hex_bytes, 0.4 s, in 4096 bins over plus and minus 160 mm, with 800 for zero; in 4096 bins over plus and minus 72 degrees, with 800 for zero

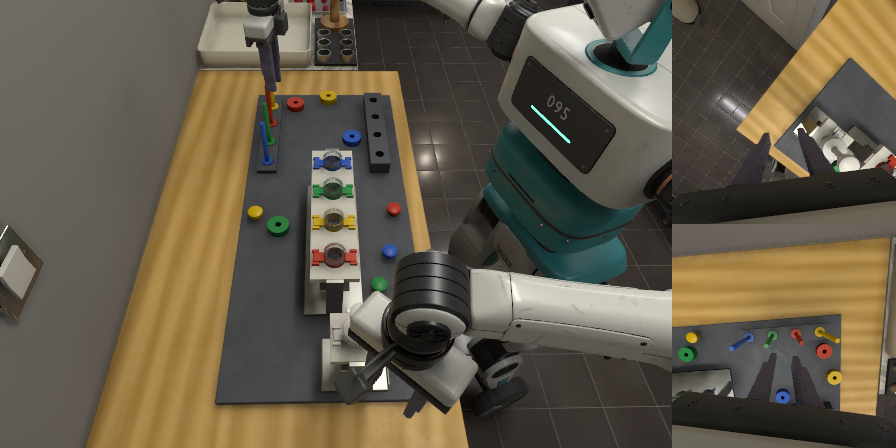R -135 600 884, 2 100 -1, 20 0 98, 28. L 85 582 176, 0 100 0, -76 0 65, 50. Base. Camera 777, 1 79 61, 100 -2 0

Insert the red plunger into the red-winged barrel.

95195F8A780D815832C8D8008008008008008009BE800800800
